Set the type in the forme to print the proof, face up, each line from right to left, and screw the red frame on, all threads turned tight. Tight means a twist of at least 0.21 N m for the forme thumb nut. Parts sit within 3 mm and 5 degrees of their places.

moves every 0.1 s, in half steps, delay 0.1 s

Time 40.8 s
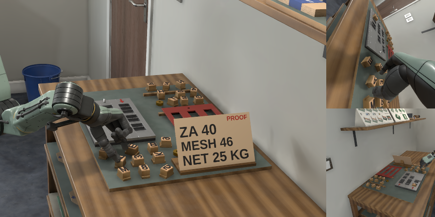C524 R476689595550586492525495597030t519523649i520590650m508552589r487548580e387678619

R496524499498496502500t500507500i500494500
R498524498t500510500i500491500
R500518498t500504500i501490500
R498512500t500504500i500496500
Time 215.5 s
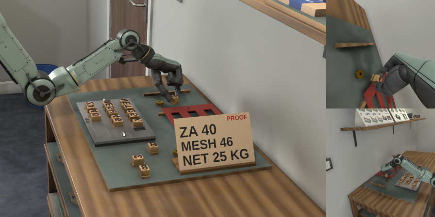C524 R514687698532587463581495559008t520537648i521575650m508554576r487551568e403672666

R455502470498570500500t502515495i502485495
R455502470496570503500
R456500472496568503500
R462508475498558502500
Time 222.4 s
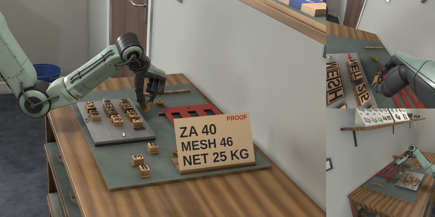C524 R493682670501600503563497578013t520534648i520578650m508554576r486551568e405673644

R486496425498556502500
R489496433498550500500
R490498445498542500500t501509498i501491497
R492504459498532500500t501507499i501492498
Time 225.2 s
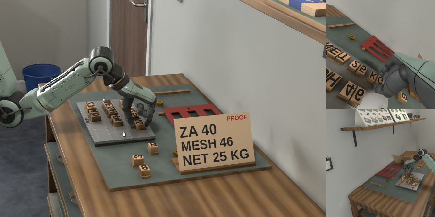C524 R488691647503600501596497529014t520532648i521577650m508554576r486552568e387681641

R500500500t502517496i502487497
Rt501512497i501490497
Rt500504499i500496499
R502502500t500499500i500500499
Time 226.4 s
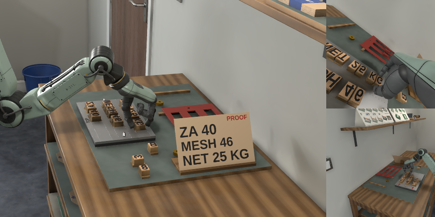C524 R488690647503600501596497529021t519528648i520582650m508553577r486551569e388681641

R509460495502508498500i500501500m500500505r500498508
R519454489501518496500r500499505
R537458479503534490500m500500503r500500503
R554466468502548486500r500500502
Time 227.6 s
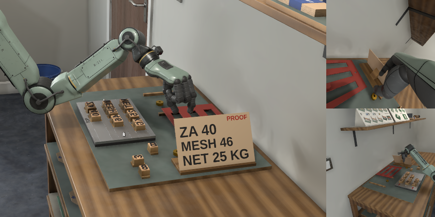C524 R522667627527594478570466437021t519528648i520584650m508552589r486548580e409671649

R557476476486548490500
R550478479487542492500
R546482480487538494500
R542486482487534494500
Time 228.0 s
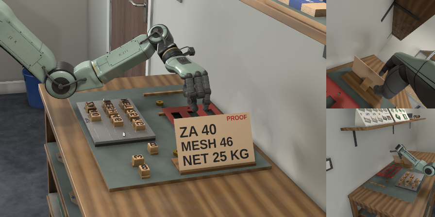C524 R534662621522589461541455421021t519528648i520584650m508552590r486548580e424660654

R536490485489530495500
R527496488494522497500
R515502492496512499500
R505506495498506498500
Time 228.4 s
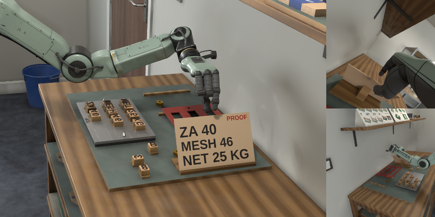C524 R541660618516586451524449418021t519528648i520584650m508552590r486548580e437647657

R502506498
R502502500500500500500
hold
hold
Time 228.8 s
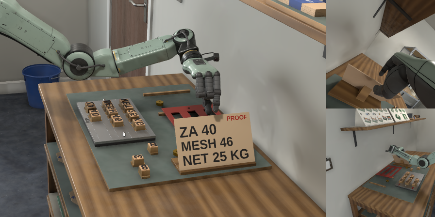C524 R542661617516585450522448417021t519528648i520584650m508552590r486548580e438645657

hold
R497508494t500503500i500497500
R497518490498498500500t500507500i500493500
R498526486t500509500
R502526486500498500500t500504500i500495500
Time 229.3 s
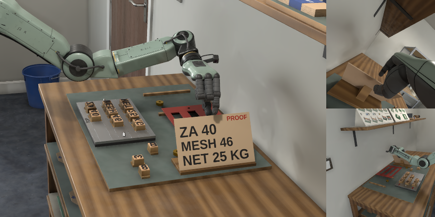C524 R541663616516585450523448418016t519531648i520581650m508552590r486548580e437646657

R505522489t500503500i500495500
R503516492t500503500
R501508496t500499500i500498500
R500502498t501506499i501493498m500500499r500500499
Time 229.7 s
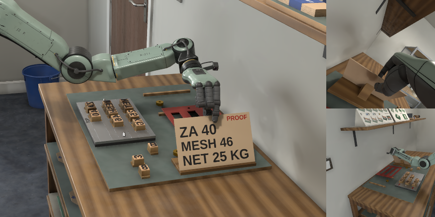C524 R542668613516585450523448418007t519537649i521574650m508552590r486548580e437647655

Rt500501500i500499500m499500500r501500500
Rt500502500i500498500
R500500500t500505499i500496499m500500498r500500498
Rt500500501i500502500m501500500r499500500
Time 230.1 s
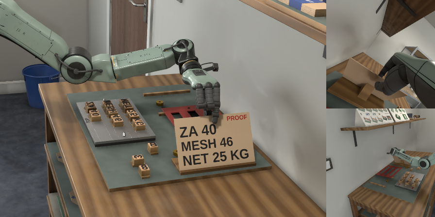C524 R542668613516585450523448418003t520539648i521571650m507552589r487548579e437647655

Ri500500501
Rt500501501i500499501m500500501
Rt500506500i500496500
Rt500507500i501494500
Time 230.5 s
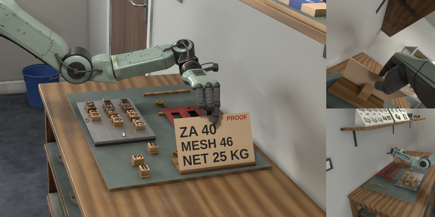C524 R542668613516585450523448418002t519540649i521570651m508552589r486548579e437647655

Rt500506499i501495500
Rt500506500i500500499
Rt500508497i501491496m500500499r501500499
Rt502519492i504479491m500500497r500500497
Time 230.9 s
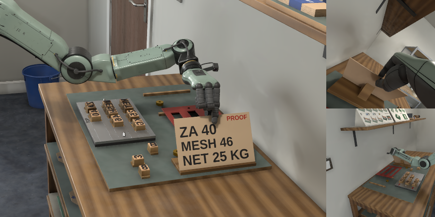C524 R542668613516585450523448418000t520547649i522567651m508552589r486548579e437647655

Rt504529486i506469485m500500496r500500496
Rt504529486i505469485m500500496
Rm500500496r500500497
Ri505471485m500500496r500500497
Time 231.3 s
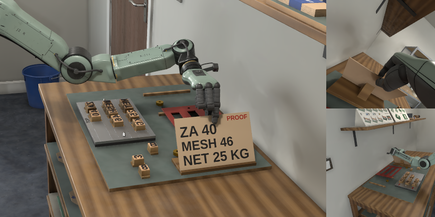C524 R542668613516585450523448418000t520549648i523564650m508552585r486548576e437647655

Rm500500496r500501497
R500494500t504530486m500500496r500501497
R500486500
R500482500m500500497r500501497
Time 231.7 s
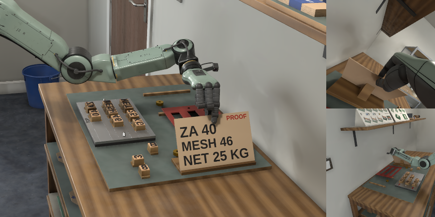C524 R542668613516585450523448418000t520549648i522564649m508553580r486549572e437647655

R500482500
R500486500i506472486m500501498r500501497
R500490500
R498496500
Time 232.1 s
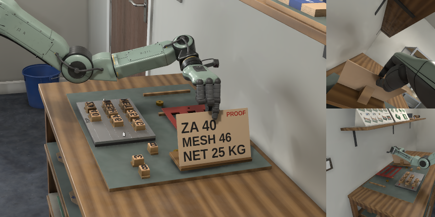C524 R542665613516585450523448418000t519549648i522564649m508553577r486550569e437646655

hold
hold
hold
R500506500
R500514500500500498500
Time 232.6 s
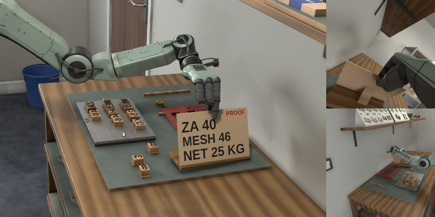C524 R542664613516585450523448418000t519549648i522564649m508554577r486551568e437646655

R500518500
R500516502
R500512500
R502510498
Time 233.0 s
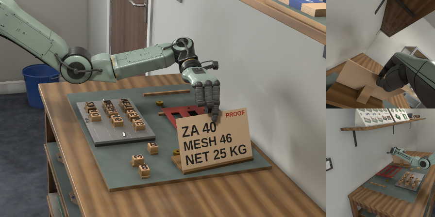C524 R542667613517585450523447418000t519549648i522564650m508554577r486551568e437647655

hold
hold
Rt503515494i503485494
Rt501500500i500499500
Rt500499500i500501500
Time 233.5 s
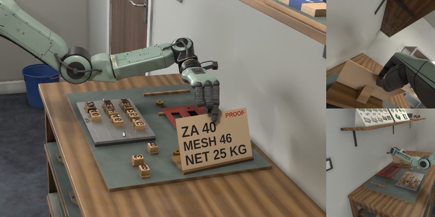C524 R542667614517585450523447418000t518549648i522564650m508554577r486551568e436647655

hold
R502506498t500500499i500500499
Rt501500500i500501500
Rt500496500i499505500m500500501r500500501
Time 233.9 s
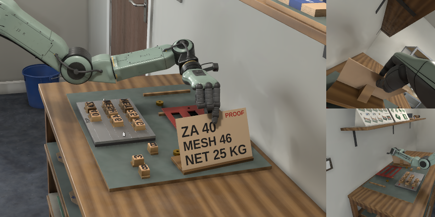C524 R542668613517585450523447418000t518547648i522566650m508554577r486551568e437647655

Rt501490500i498511500m500499506r500498506
Rt501485500i498512500m500499505r500499506
Rt502482500i498512501m500497506r500499507
Rt502484499i499508500m500498505r500499506
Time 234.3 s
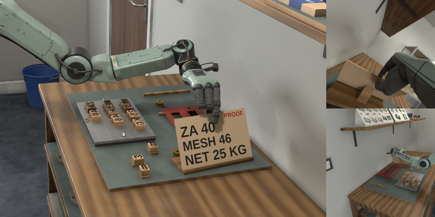C524 R542668613517585450523447418008t519537648i521575650m508553581r486549572e437647655

Rt500495500r500499505
Rt500502501i500502500m500500503
Rm500501502r500500502
Rt500504500m500501502
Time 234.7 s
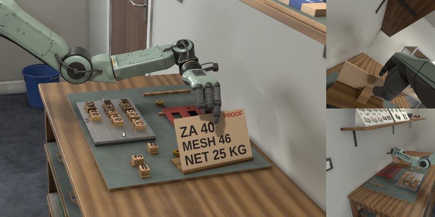C524 R542668613517585450523447418023t520525648i520583650m508551586r486548579e437647655

hold
Rm500501502
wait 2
R500498500
R498494502
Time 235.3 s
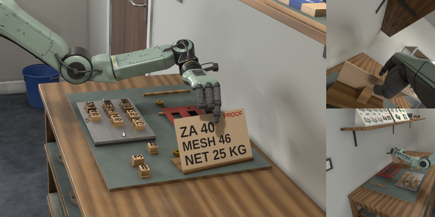C524 R542668613517585450523447418020t520529648i520584650m508552589r486548580e437647655

R497490506
R497484510
R496476513
R496474515
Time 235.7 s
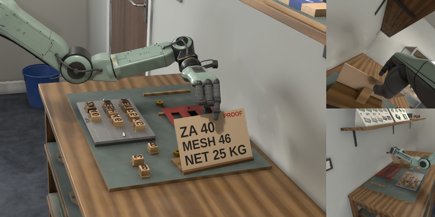C524 R542666615517585450523447418020t520529648i520584650m508552589r486548580e436647656

R496478513
R497484508
hold
hold
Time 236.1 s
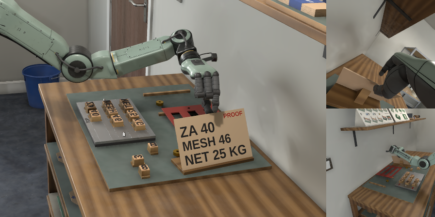C524 R541661617517585450523447418020t520529648i520584650m508552589r486548580e437647657

R500500500
hold
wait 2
R497498505500498500500
R493494509500494500500
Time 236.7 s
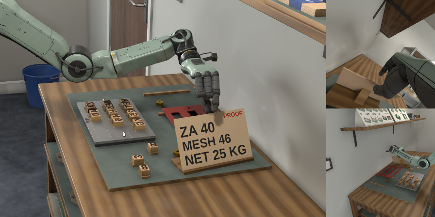C524 R541661617517585450523447418020t520529648i520584650m508552589r486548580e437646657

R490494516498490500500
R489496520500488500500
R492502515500490500500
R497506506
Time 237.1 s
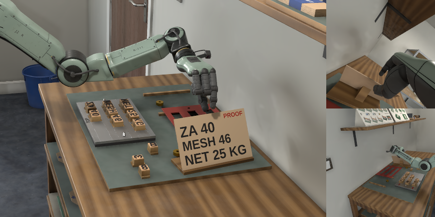C524 R539660621521585452529447420020t520529648i520584650m508552589r486548580e433651658

hold
R500502500
hold
R500500500
hold
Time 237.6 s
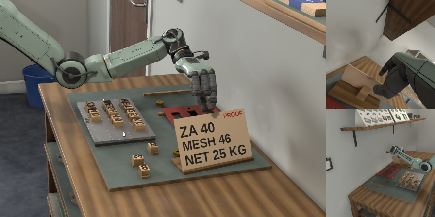C524 R539661621521585451530447421020t520529648i520584650m508552589r486548580e432652658

hold
R503510490500494500500t499502500i500496500
R505518481500490500500t500505500i501492500
R505524479t500509501i501494500
R506526483t500505501i501494500
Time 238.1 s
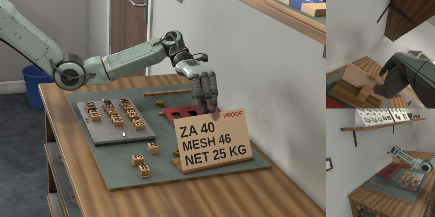C524 R540663619523585452533447422016t519531648i520580650m508552589r486548580e430654656

R505522489t500503500i500495500
R505516493t500501499i500498499
Rt500507498i500494498m500500499r500500499
R500502498t500501500i500499500m499500500r501500500
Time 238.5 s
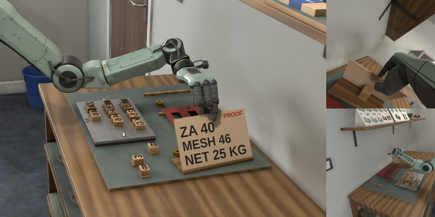C524 R541668616523585452533447422007t520537649i521574650m508552589r486548580e430654655

Rt500501500
Rt500507498i501493498m500500498r500500498
Rt501515496i502485495m501500496r500500496
Rt500498501i500502501m500500501r500500501
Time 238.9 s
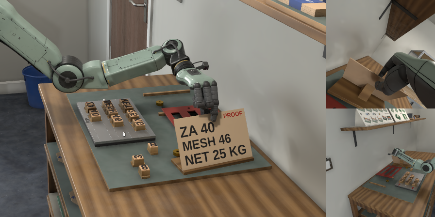C524 R541668616523585452533447422000t520543647i522568648m508552588r487548578e430654655

Rr500500502
Rt500504499i500496499m500500501r500500501
Rt502522493i504479492m500500497r500500497
Rt503531487i505471486m500500496r500500496
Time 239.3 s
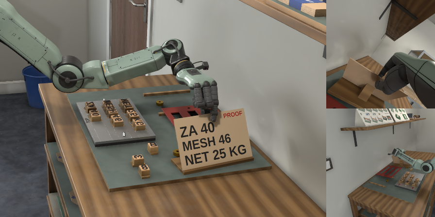C524 R541668616523585452533447422000t520545647i522566649m508552589r487548579e430654655

Rt499498501i499502501m500500502r500500501
Rt500509497i500491496m500501500r500500501
Rt502521491i502480490m500500497r500501498
Rt504526488i505475487r500500496
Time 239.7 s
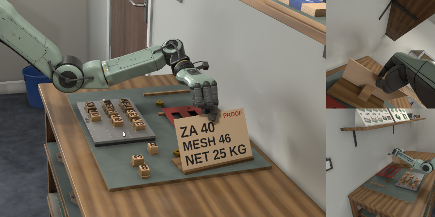C524 R541668616523585452533447422000t520548647i523565648m508553587r487548578e430654655

Rt503526488m500500496
Ri497476488m500500496r500500497
Rt505525489m500500496r500500497
Rt507525489i504476489m500500496r500501497
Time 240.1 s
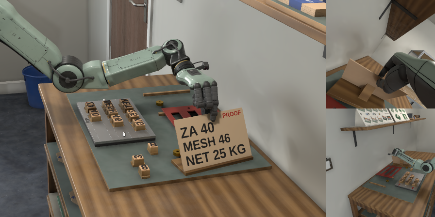C524 R541668616523585452533447422000t518549646i523564648m508552581r487549573e430654655

Rm500500496r500501497
R500498500
R500492500m500501498r499501498
R500484500
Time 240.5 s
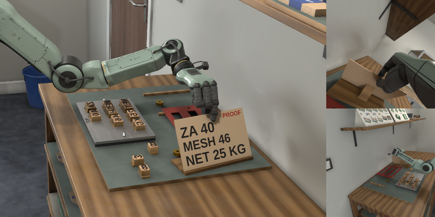C524 R541668616523585452533447422000t519548647i524563648m508552577r487550569e430655655

R500480500t507526488m500501499r500501498
R500482500
R498488500
R498494502
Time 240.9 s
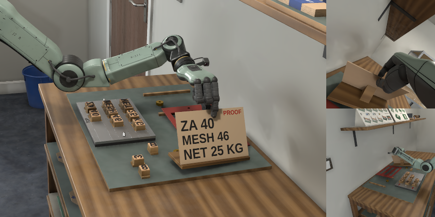C524 R541665616523585452533447422000t519548647i524563648m508554576r487551567e431654655

R500498502
hold
hold
hold
